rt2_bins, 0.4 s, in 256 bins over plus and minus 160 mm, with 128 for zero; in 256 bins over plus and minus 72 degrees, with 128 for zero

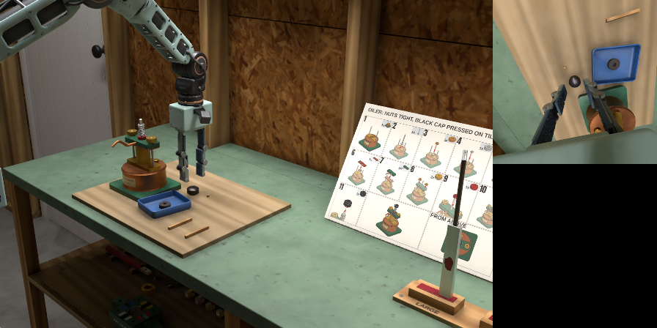R 620 -22 80, -1 1 -100, -100 1 1, 43. Base. Camera -305 -1131 650, 66 66 -36, 70 -71 0

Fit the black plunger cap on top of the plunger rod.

0 128 128 115 128 128 128 176 128 128 128
